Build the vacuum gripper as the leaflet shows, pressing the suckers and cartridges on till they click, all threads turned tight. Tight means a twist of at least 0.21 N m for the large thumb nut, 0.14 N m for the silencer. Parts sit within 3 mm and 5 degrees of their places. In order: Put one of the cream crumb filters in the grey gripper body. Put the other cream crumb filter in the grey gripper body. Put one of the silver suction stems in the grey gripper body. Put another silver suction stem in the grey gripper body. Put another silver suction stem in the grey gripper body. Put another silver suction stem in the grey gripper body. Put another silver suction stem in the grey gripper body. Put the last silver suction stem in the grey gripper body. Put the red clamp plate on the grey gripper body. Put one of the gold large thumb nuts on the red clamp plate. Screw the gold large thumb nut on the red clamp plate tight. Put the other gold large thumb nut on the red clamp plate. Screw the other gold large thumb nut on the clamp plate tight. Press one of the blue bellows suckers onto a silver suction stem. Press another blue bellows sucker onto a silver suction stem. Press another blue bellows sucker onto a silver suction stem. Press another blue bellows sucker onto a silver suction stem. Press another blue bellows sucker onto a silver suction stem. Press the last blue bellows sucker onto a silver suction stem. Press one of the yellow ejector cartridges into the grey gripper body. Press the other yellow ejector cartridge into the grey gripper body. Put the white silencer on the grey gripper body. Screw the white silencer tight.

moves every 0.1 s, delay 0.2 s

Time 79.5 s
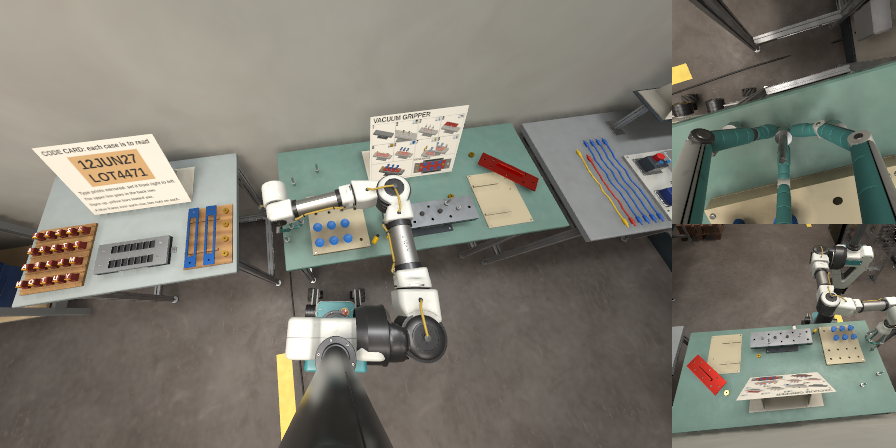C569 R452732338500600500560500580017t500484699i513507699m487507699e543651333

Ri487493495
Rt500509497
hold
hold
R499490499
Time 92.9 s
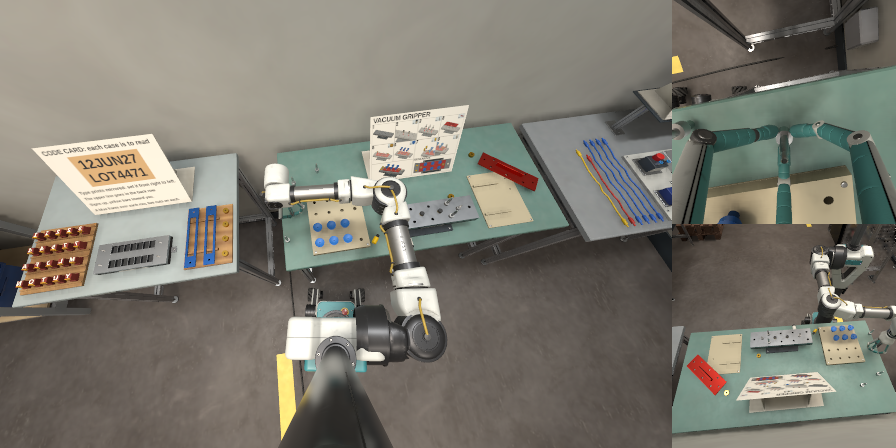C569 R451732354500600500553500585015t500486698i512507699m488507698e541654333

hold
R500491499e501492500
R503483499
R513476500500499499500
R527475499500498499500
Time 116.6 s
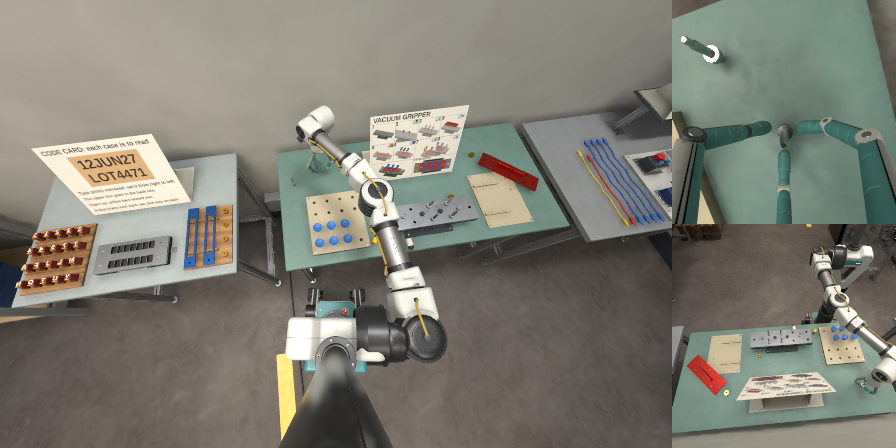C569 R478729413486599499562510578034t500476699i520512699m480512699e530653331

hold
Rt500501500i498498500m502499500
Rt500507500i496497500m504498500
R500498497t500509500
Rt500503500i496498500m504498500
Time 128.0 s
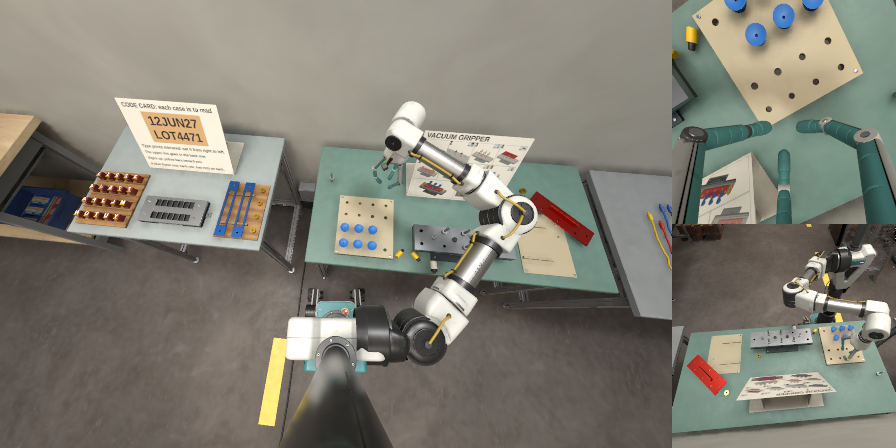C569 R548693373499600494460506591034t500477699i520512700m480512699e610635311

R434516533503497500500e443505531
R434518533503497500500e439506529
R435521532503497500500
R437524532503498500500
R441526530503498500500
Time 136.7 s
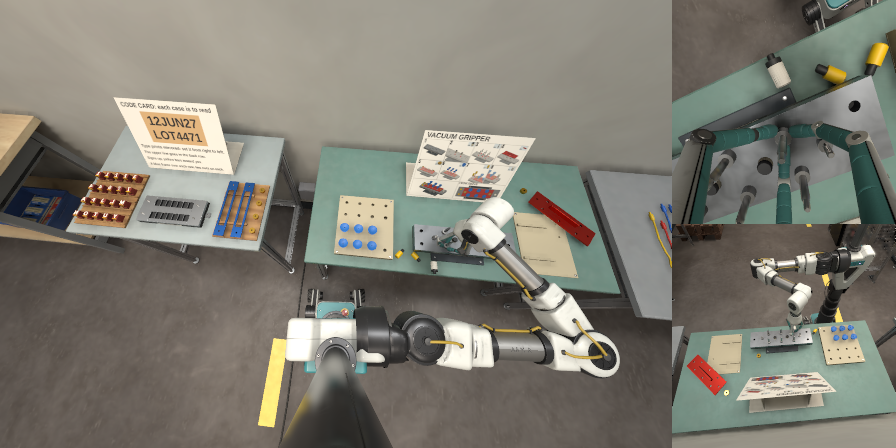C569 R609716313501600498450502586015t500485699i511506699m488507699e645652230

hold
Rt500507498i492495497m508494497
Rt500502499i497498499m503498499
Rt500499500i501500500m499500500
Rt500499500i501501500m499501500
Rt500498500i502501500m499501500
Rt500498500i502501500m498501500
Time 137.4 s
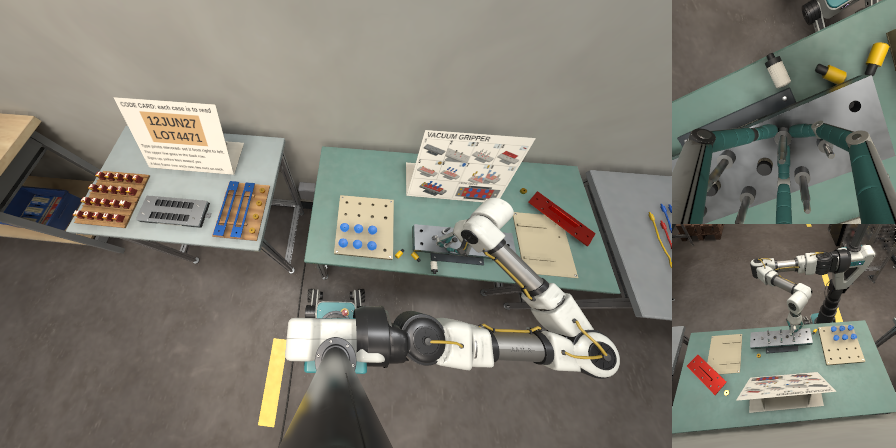C569 R609716313501600498450502586017t500484699i512507699m487507699e645652230

Rt500495500i505503500m495503500
Ri505503500
Rt500496500i505503500
hold
hold
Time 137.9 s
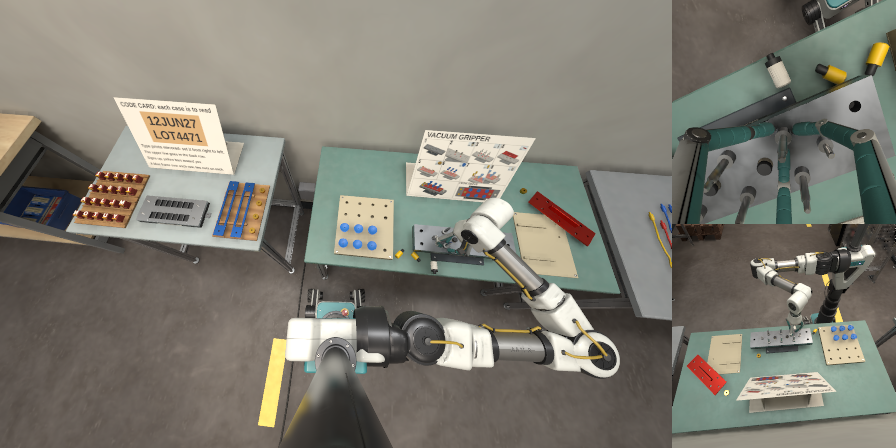C569 R610716313501600498450502586028t500479699i517510699m482510699e645652230

Rm499500500
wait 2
R498491499
R498483499
R498472500
R499465500
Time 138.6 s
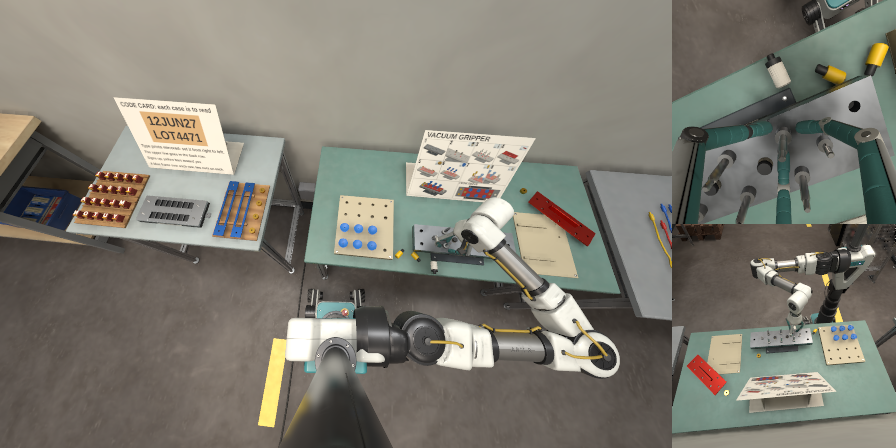C569 R609715313501600498450502586032t500477699i520511699m480511699e645652230

R499457499
R499453499
R499457499
R499466499
R499479499
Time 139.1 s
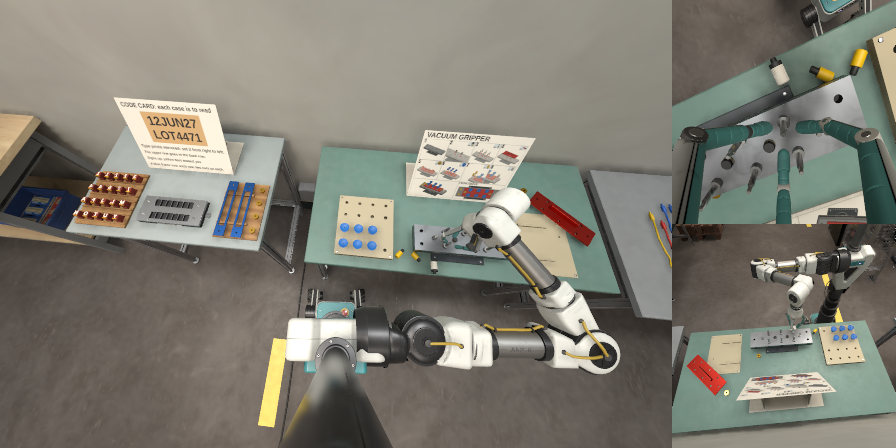C569 R609700313501600499450502586032t500477699i520511699m480511699e645651233

hold
hold
hold
hold
B499498502
B495493506
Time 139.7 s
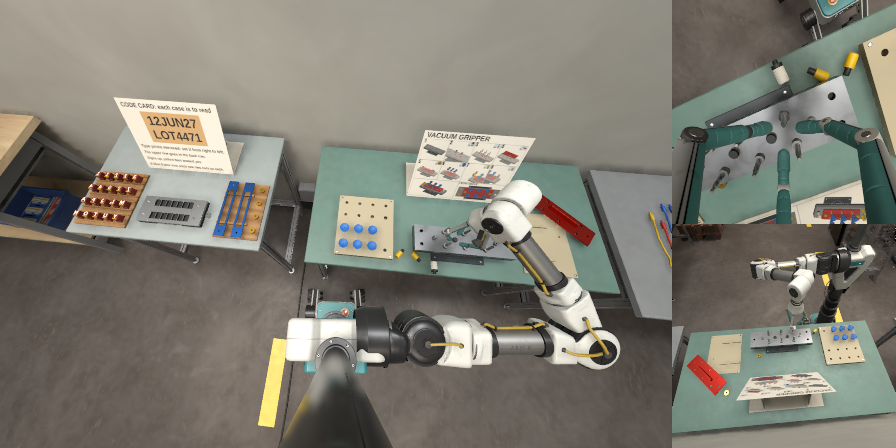C569 R609693313501600498450502586032t500477699i520511699m480511699e645650236

B489486511
B484478517
B479470524
B474464529
B469458534
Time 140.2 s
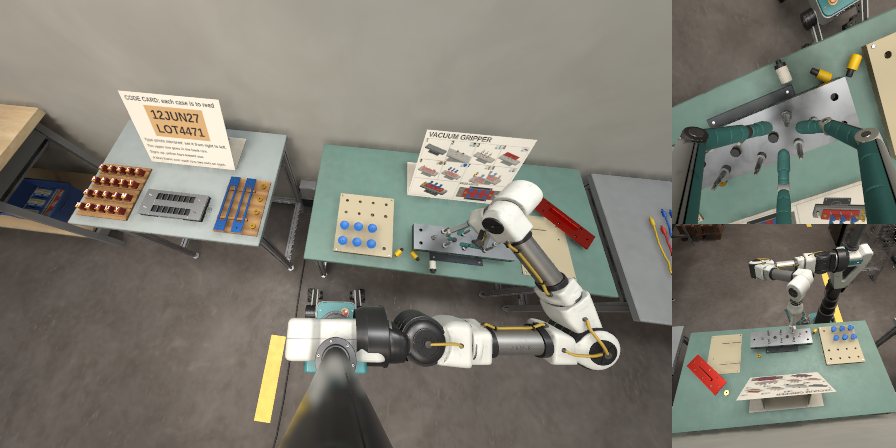C569 R611693313501600498450502586032t500477699i520511699m480511699e648650235

B466453538
B463449542
B461446544
B459443546
B458441547
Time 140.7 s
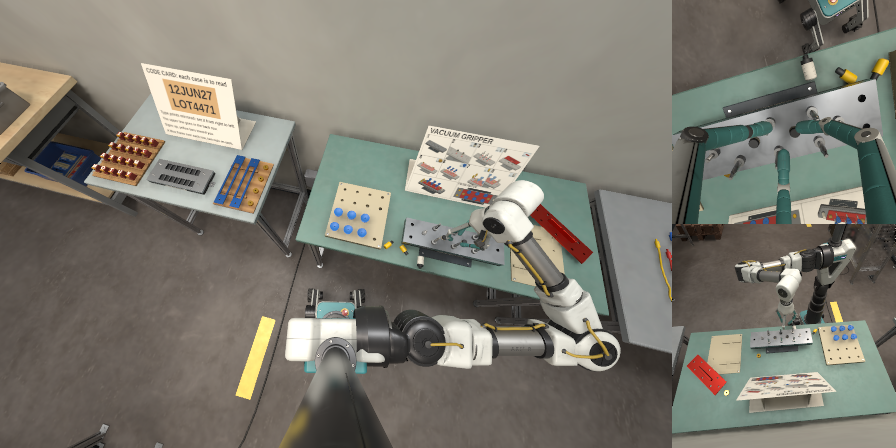C569 R611693313501600498450502586032t500477699i520511699m480511699e647650235

B458441548
B459442547
B461444545
B463447542
B465451539
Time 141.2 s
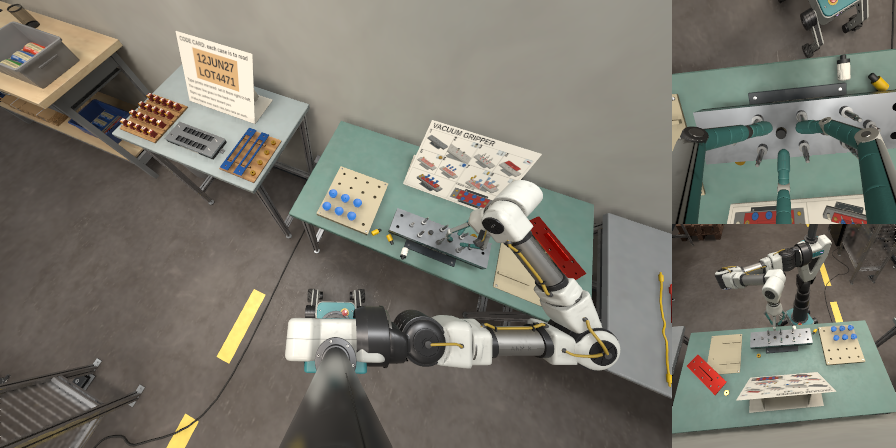C569 R610694313501600498450502586032t500477699i520511699m480511699e646650235

B468456536
B472462531
B477469526
B482475520
B487483514
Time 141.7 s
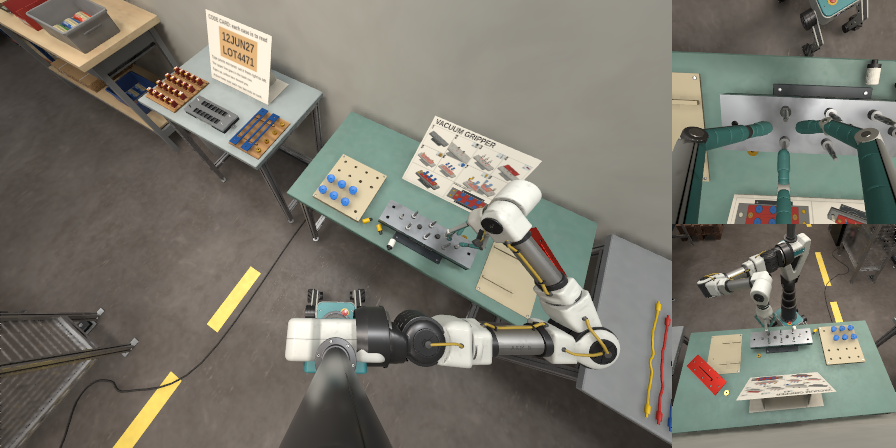C569 R609694313501600498450502586032t500477699i520511699m480511699e644650236

B492490508
hold
hold
hold
hold
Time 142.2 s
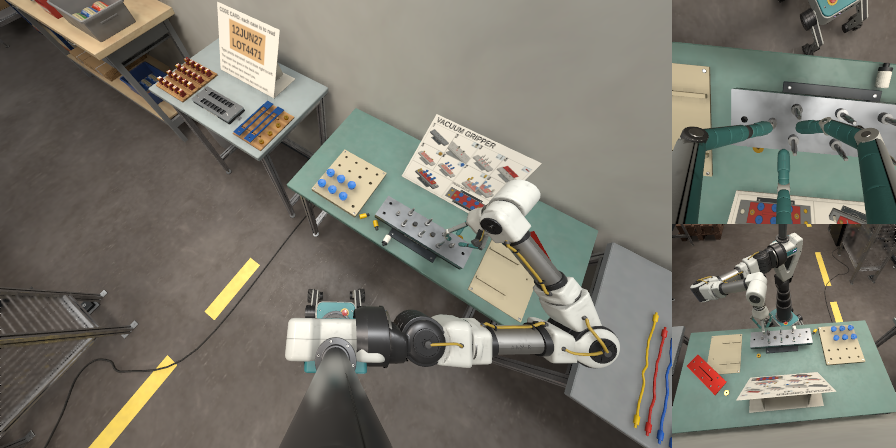C569 R608694313501600498450502586032t500477699i520511699m480511699e643650237

hold
hold
hold
hold
hold
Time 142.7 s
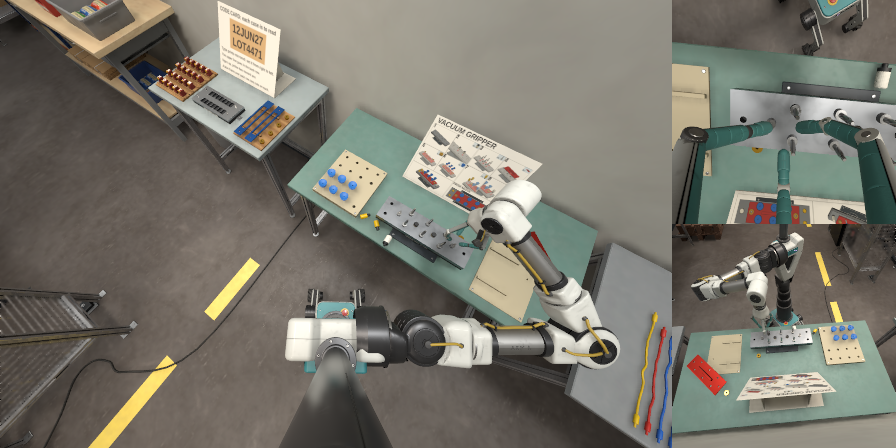C569 R609693313501600498450502586032t500477699i520511699m480511699e645650236

R505495503500501500500
R512492508501503500500
R526490512502507500500
R539490513503512501500
R551493509504518501500
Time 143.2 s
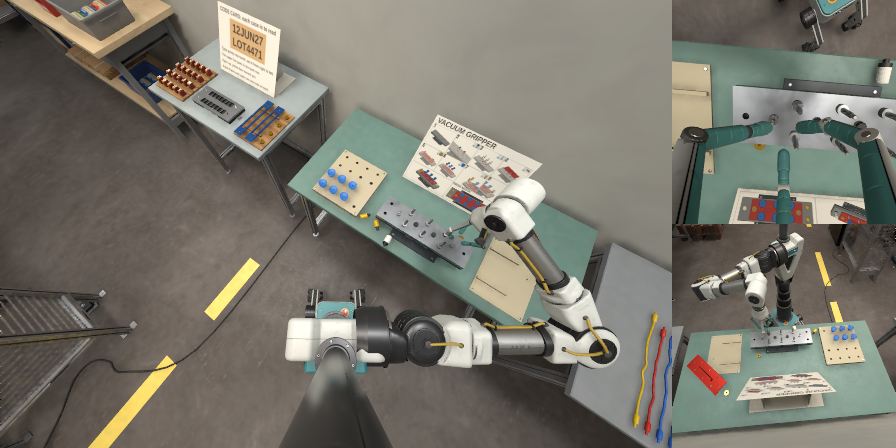C569 R612692314501600498451502587032t500477699i520511699m480511699e645650236

R557497505505521502500
R558500501506523502500
R557502498506524502500
R556504495505524503500e498505476
R555506494505524503500e498507480
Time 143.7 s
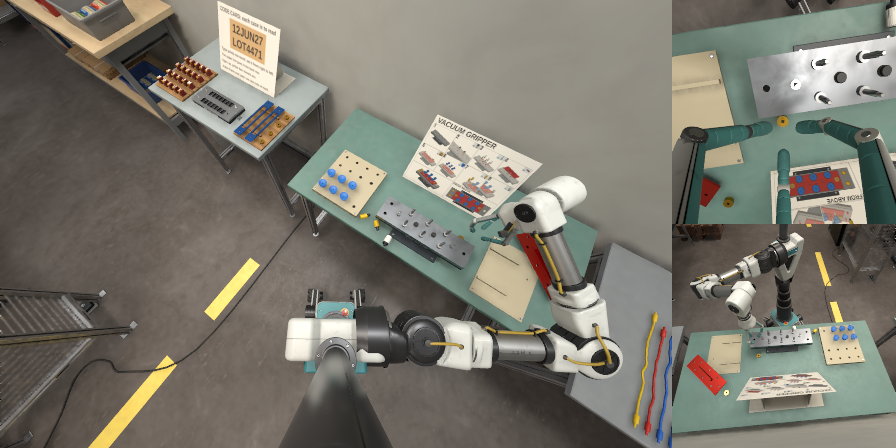C569 R632691318498600504475495597032t500477699i520511699m480511699e645651231

R553507493505524503500
R553508492505524503500
R552508491505524504500
R551509490505524505500
R551509489505524505500
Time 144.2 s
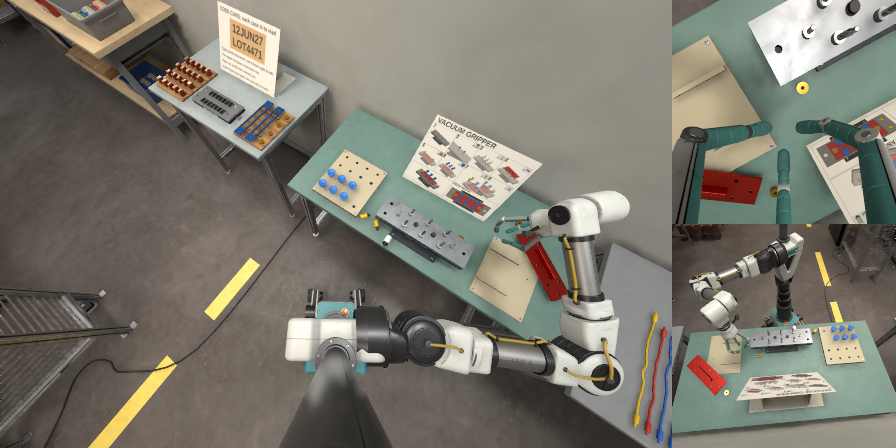C569 R655694317495599512509489599032t500477699i520511699m480511699e644653223

R550510488504523505500
R550511488504523505500
R549511487504523506500e500502498
R549512486504524506500e500504500
R548512486504524507500
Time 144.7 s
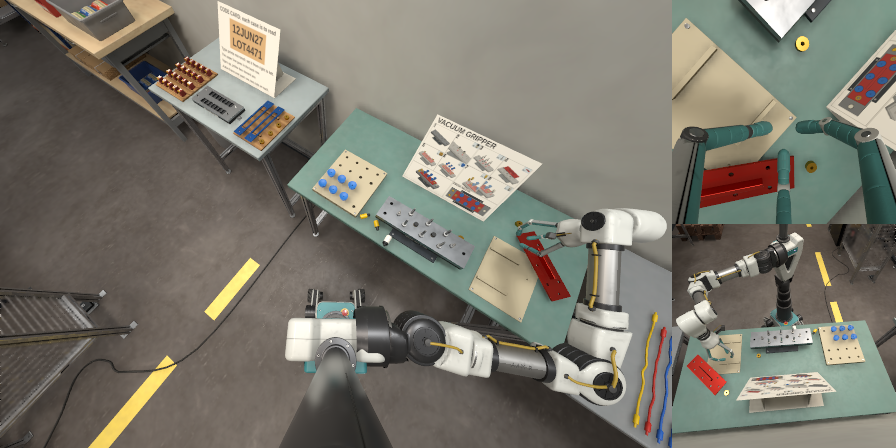C569 R675699313492598520541485590032t500477699i520511699m480511699e643653218

R547513485503523507500
R546513485503523507500
R546514484503523508500
R545515483503523508500
R544516482503523508500
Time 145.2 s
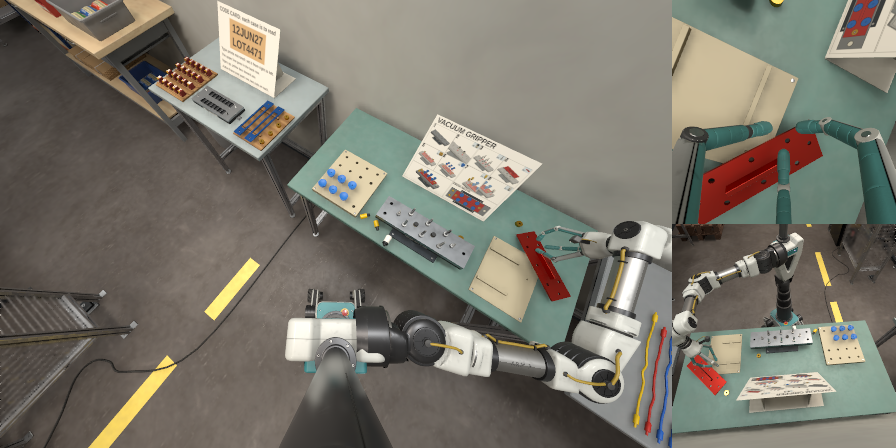C569 R695704308489596527569488571032t500477699i520511699m480511699e643653219

R543517481503523508500
R541518478503523509500
R539520476503522509500
R533522474502521509500
R526523473502519508500
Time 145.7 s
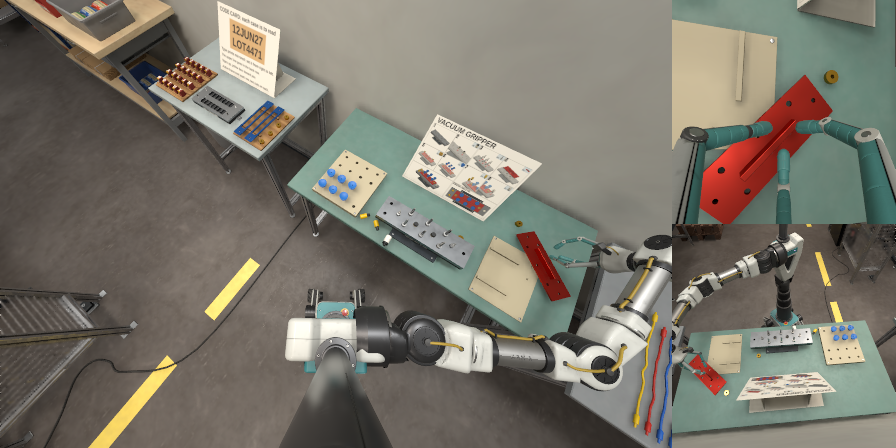C569 R713711302487593535589496545032t500477699i520511699m480511699e644653225

R514520474501514506500
R503516478501509504500
R497509485
hold
hold
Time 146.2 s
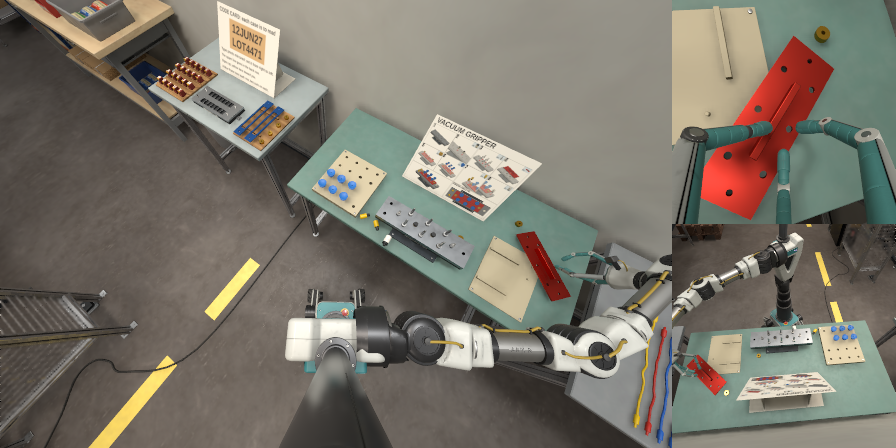C569 R721720293485591540597505525032t500477699i520511699m480511699e644652230

hold
R496499499
hold
hold
R492503502500501500500
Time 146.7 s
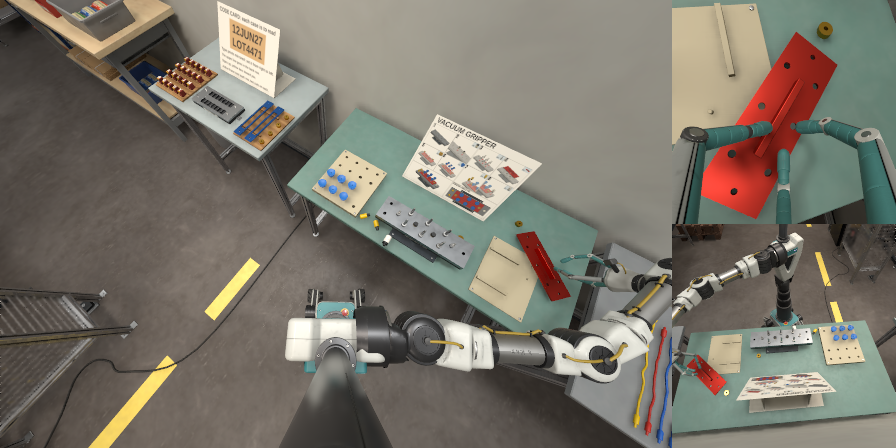C569 R721721292485590540597505524032t500477699i520511699m480511699e644653228

R488508506500502500500
R486516509
R486521512
R489521511500501500500
R492517508
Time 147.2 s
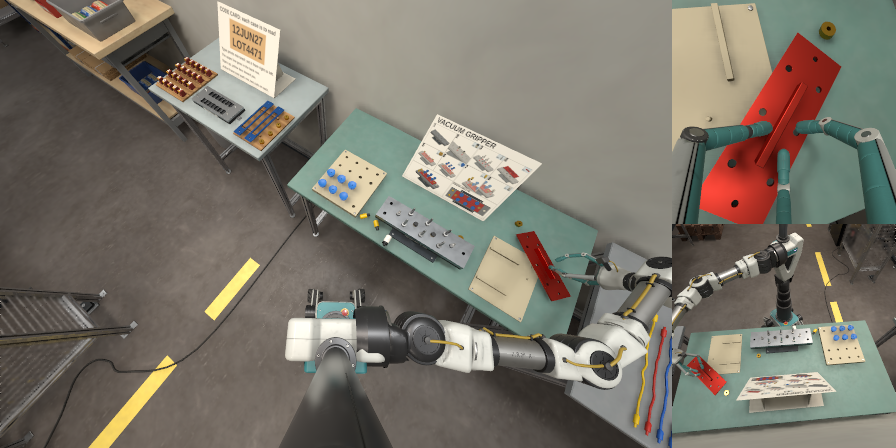C569 R718725294486591540597505523032t500477699i520511699m480511699e643653225

R495510504
hold
Rt500500501i500500501
Rt500501501i499499501m501500501
Rt500504501i496498501m503498501
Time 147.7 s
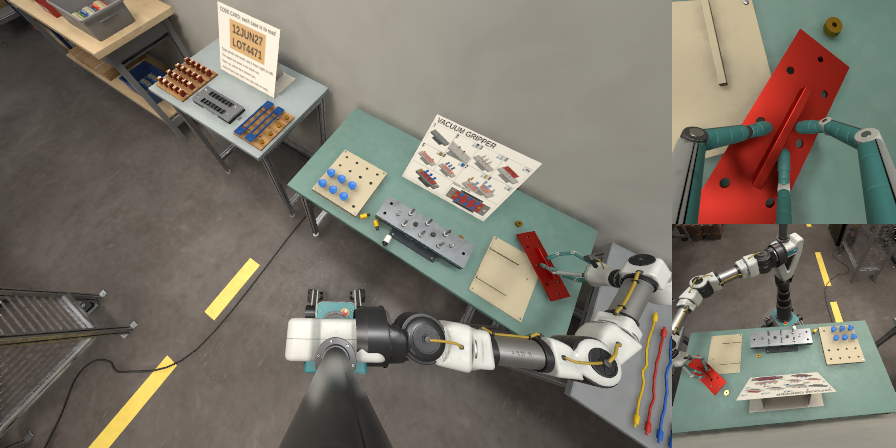C569 R717730297486591540597505522032t500477699i520511699m481511699e644653225

Rt500506500i495497500
Rt500506500i495497500m503498501
Rt500506499i494496499m503497500
Rt500506499m504497500
Rt500505500i495496499m504497500
Rt500499500i495496499m499500500
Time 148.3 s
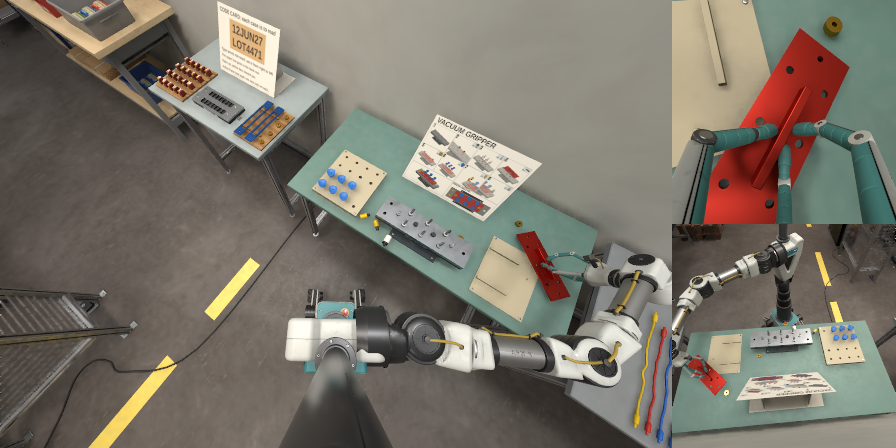C569 R717731297486591540597505522018t500486699i514509700m487508699e643653225

Rt500499500
Ri495495499
hold
Ri496495500
Ri495495499
Ri495494499
Ri494494499
hold
Rt500501500i497495499m500499500
Rt500511496i486488492m513492495
Rt500521492i474481485m525485489
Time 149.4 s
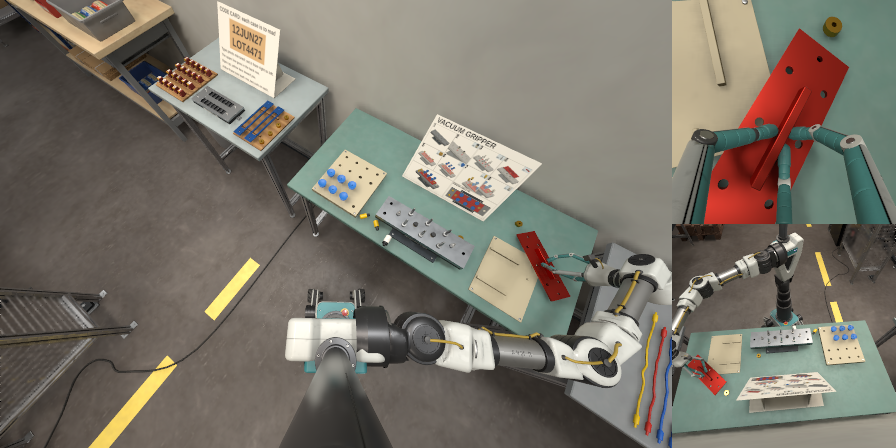C569 R717730297486591540597505522014t500485700i507508701m487508699e643653225

Rt500528487i467477479m532481483
Rt500528488i473478483m525482486
Rt500528488i474477483
Rt500527489m525481486
Ri475476483
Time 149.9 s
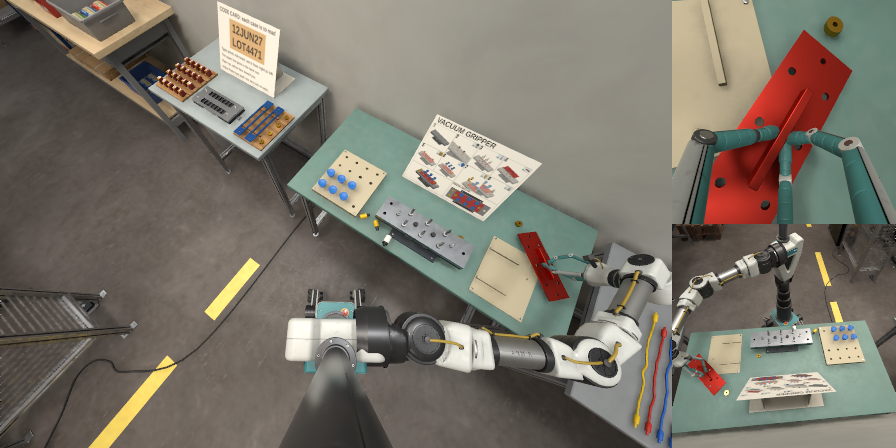C569 R717731297486591540597505522006t500488698i501507698m493506697e643653225

hold
hold
Ri476475484m524480487
hold
R495497498e502504506
R495496498i477474484m524480486
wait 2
Ri479474485
hold
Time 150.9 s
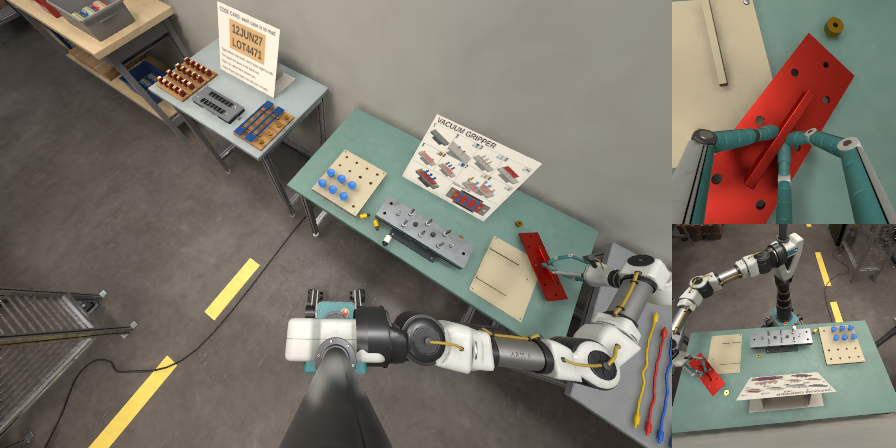C569 R716730297486591540597505522006t500487699i500506698m492504697e643654224

Rt500528488i481473485
R497494499
R497489499
R495482499t500529488i482473486m524482487
R492474500500499500500
R485469502500498500500
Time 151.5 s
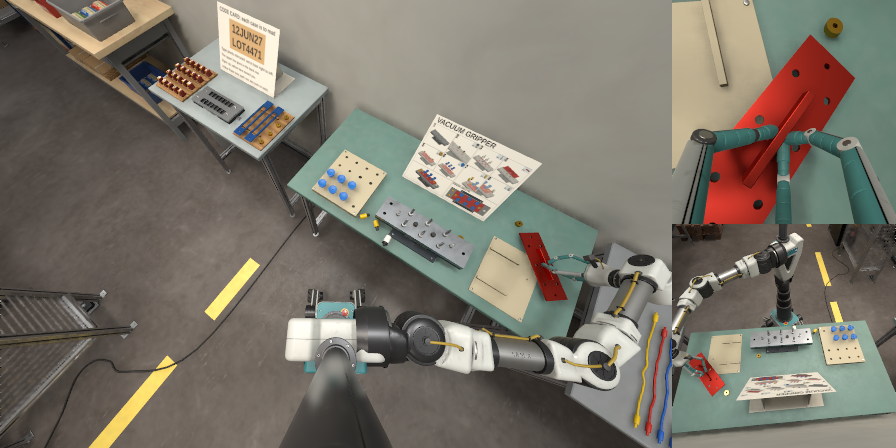C569 R716730297486591540597505522005t500486699i500505698m492504697e643654223

R474468505500496500500
R464469509500494499500i483472485m523482487
R455471511499492499500
R451474512499492500500e496502484
R449476513499491500500t500530487i484472486e497504488
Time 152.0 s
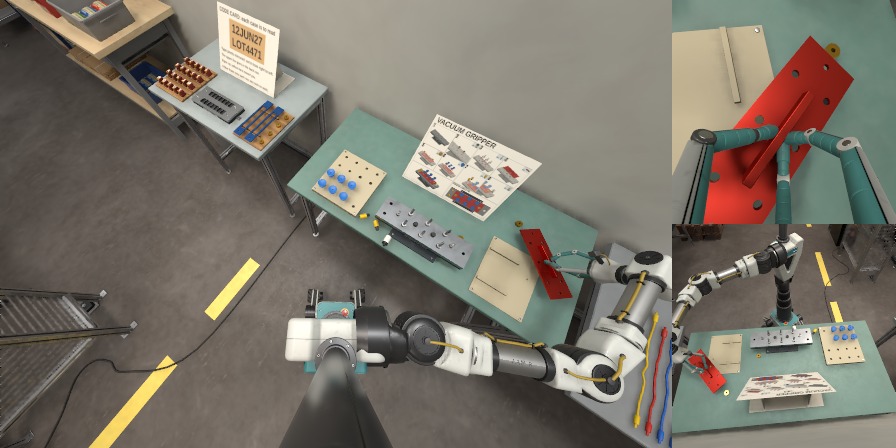C569 R710720298485591539597505525005t500486699i500505698m492504697e642653217

R449478513500491500500
R449479513500491500500
R448479514500491500500i485471486m522482488
R448480513500491501500
R447481514499491501500
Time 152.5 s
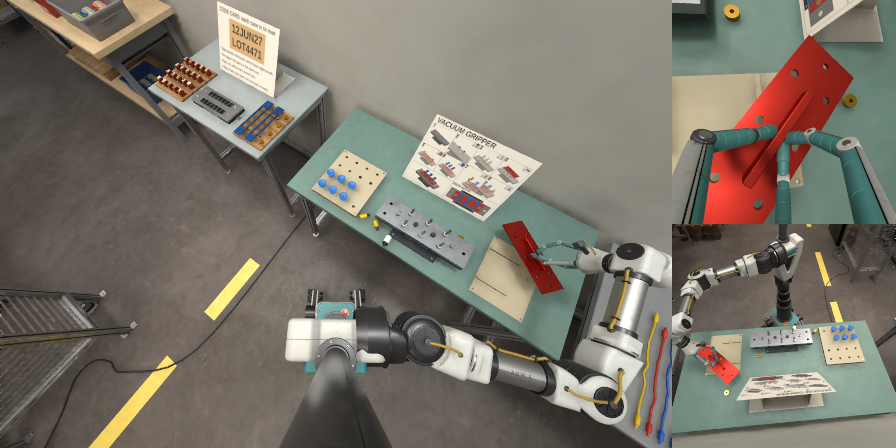C569 R690711304482592536593504537005t500486699i500505698m492504697e640654209

R447482514499491501500i486471487m521483488
R447482514500490500500e501501502
R448483513500490500500e501503503
R448483513500491501500e502504506
R448484513500491501500
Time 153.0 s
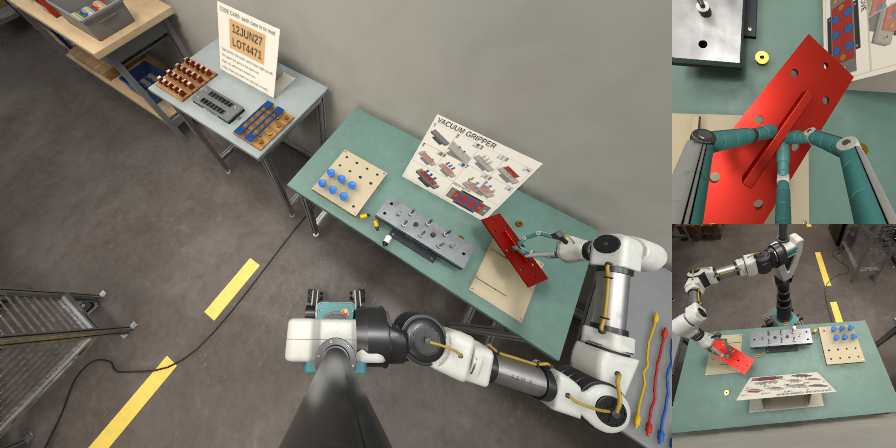C569 R669705310478592533588504548005t500485699i500504698m492503697e639653206

R447484515500491501500
R447485514500490501500i486471487m520482488
R447486514500490501500
R447486514500491501500
R447486514500491501500
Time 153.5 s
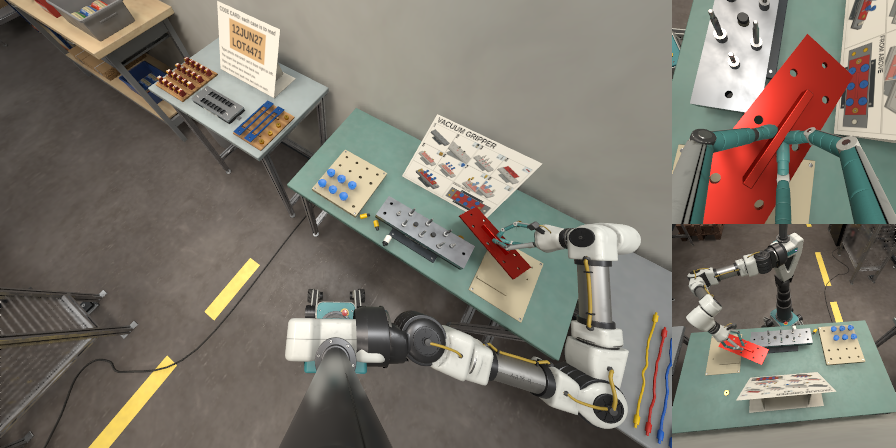C569 R649700316474592529581504559005t500485699i500504698m492503697e640654208

R446487513501491501500e504500515
R446487514501490501500e505502519
R446489514501490501500t500532486i487472488m519482489
R447489514501490501500
R447490514501491501500
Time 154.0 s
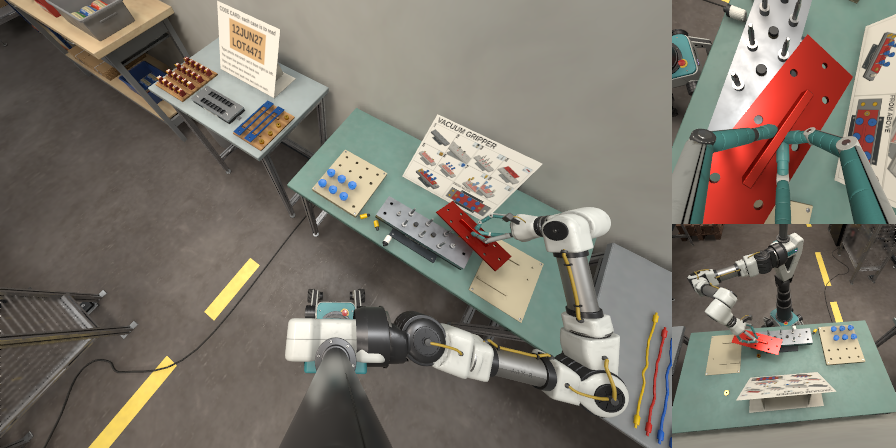C569 R627695321470592526573505569005t500485699i500504698m492503697e642653214

R447492514501491501500
R447493514501491502500
R450496512500492502500
R456499511500492501500
R465503508501494501500
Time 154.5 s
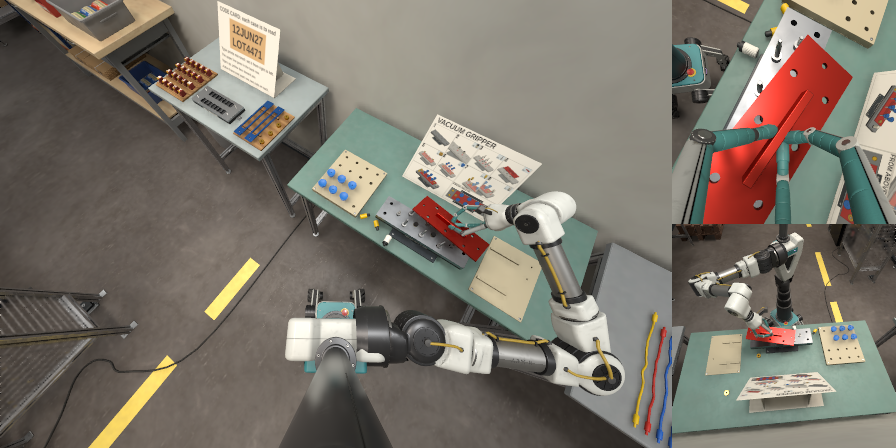C569 R606693328466591523563504578005t500485699i500504698m492503697e644652224

R476506505i488473488m519481489
R485506502501498501500
hold
hold
hold
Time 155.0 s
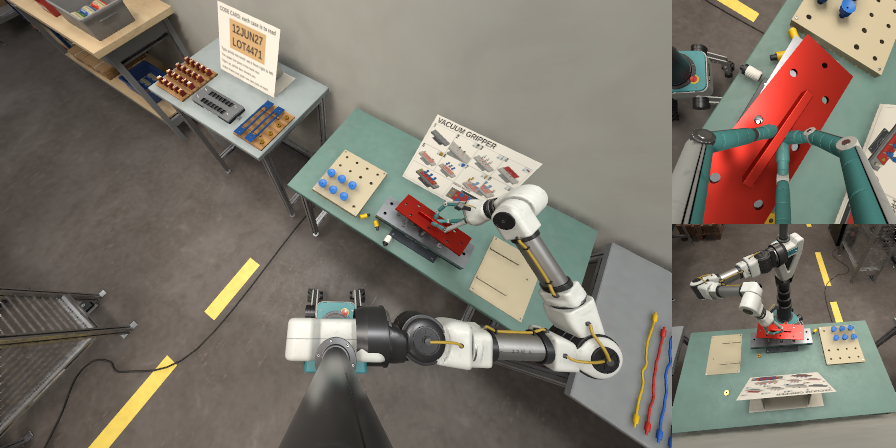C569 R593695331463591520557505582005t500485699i500504698m492503697e645651231

hold
Ri488473489m518480489
hold
R500497499
R500498499
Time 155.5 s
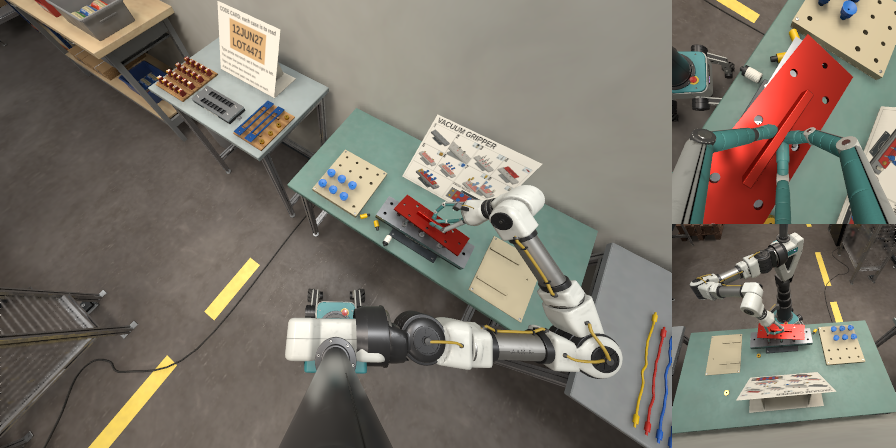C569 R592696331462590520556505583005t500485699i500504698m492503697e645651231

hold
hold
hold
R499492499500499500500
R500487499500498500500
R501483502500495500500t499533485i490474489m518480489
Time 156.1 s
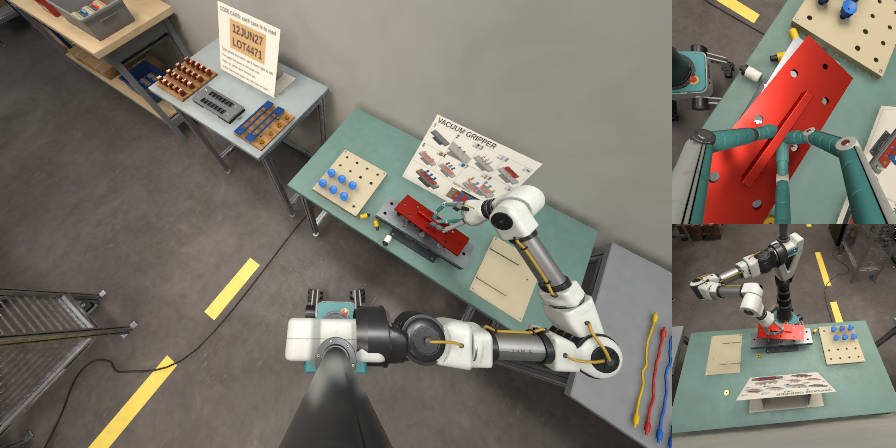C569 R593696331462590520556505583005t500485699i500504699m492503697e645651231

R501484504500492500500
R501492505500491500500
R501500505500491500500
R501507503
R500508501500496500500
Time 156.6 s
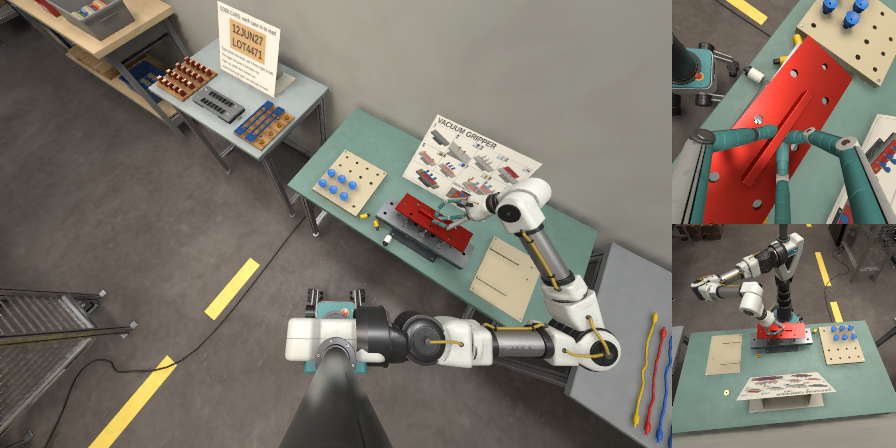C569 R593692333461590517549505587005t500485699i500504699m492503697e645650234

R500508500
R499507499
R499508498
R499508498
R499507499
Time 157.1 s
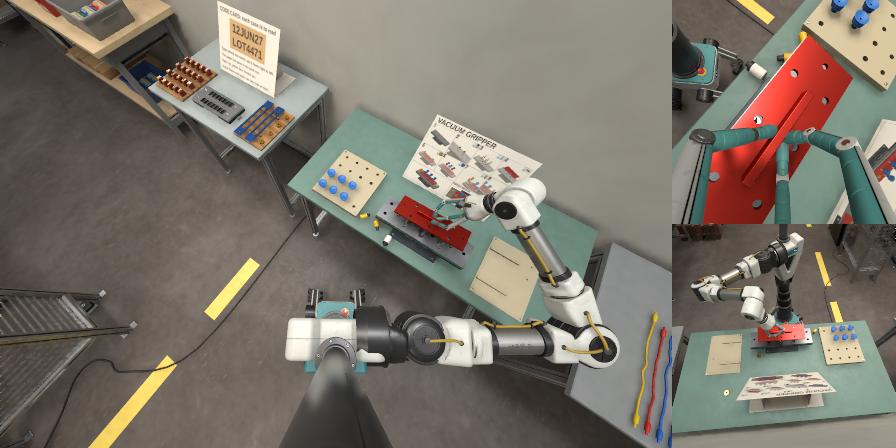C569 R594696333460590515545505589005t500485699i500504699m492503697e645650236

R499506499
hold
Rt499534485i490475490m517479489
hold
hold
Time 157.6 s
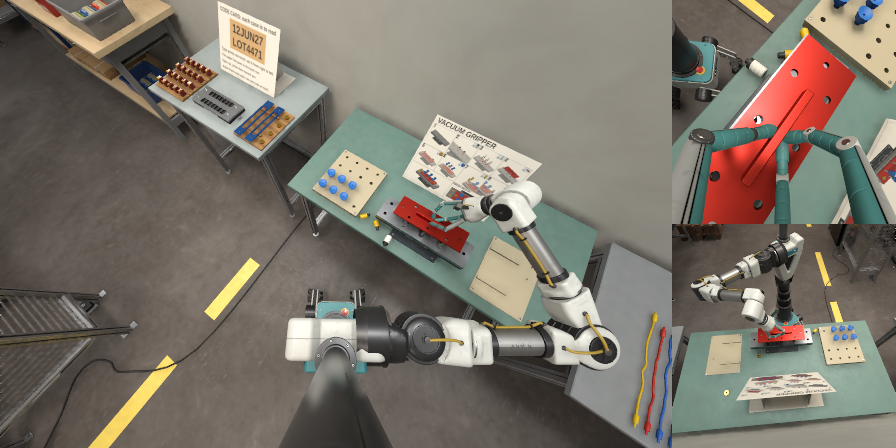C569 R594699334460590516545505589005t500484699i501503698m492502697e645650235

R498502499t500518494i493490496m508489496
Rt500501500i499500500m500500501
R499501499t500499500i501500500m499500500
Rt500499500i502501500m499501500
Rt500499499m498501499
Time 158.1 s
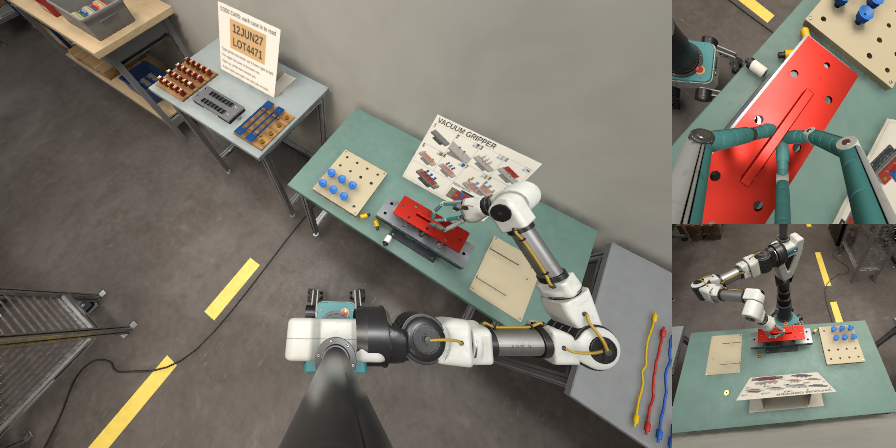C569 R594700334460590515545505589007t500483699i501504699m491503698e645650235

Rt500498500i502501500
Rt500498499i503501500m497501500
Rt500498500m498501500
Rt500500499
Rt500502500
Rt500503500
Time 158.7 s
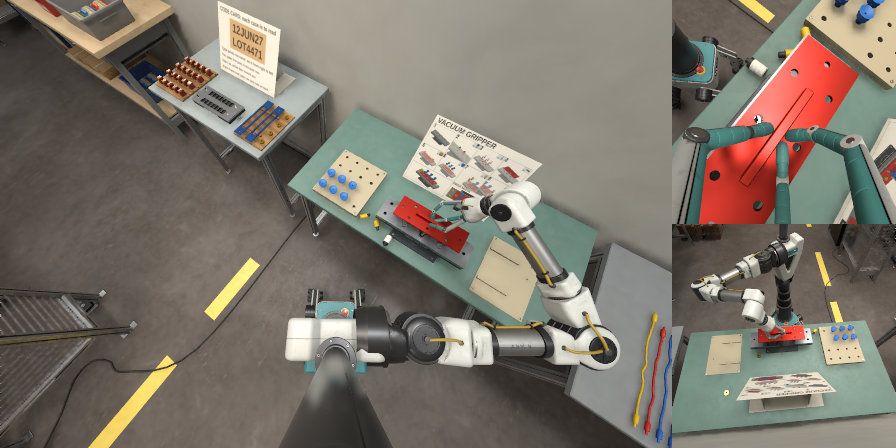C569 R594700333460590515545505589014t500479699i505506699m489504697e645650235

R498497499t500504501
Rt500503500m499501501
Rt500503500m499500501
Rt500503499
hold
Rt500503499
Rt500503499
hold
R499498499500502500500t500503499
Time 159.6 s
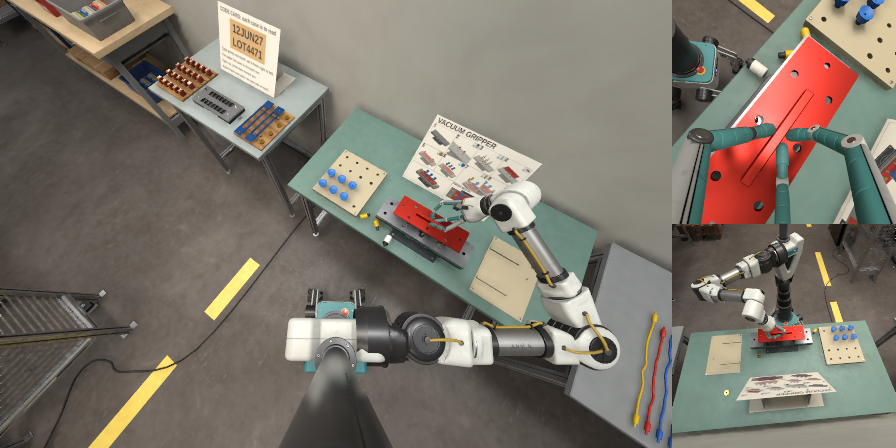C569 R594700333460590515545505589013t500482699i505506699m488505698e645650235

R499497498500505500500
R499496497500508500500t500504499
R499496495500510500500m500500499
R499498496500509499500i499499499
Rm501499499
R499500498500503500500
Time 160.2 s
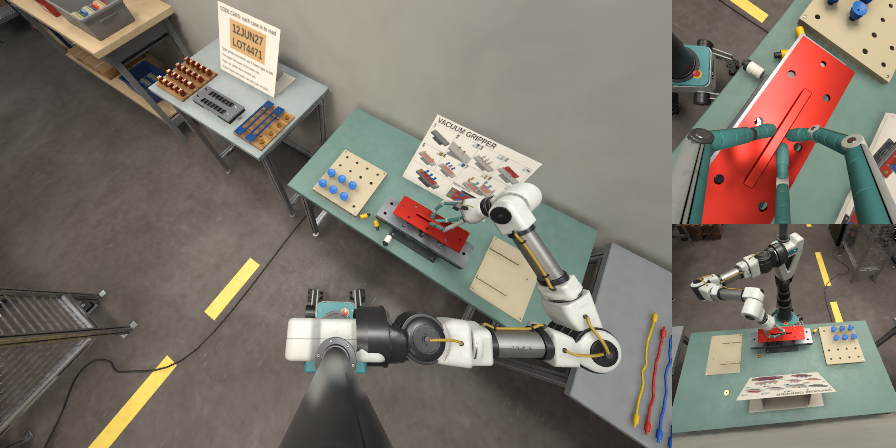C569 R594699333461590518551505586013t500483699i505506699m487505698e645650233

hold
Rt500502499
Rt500499500i502497501m496503502
Ri500496501
Rt500498501
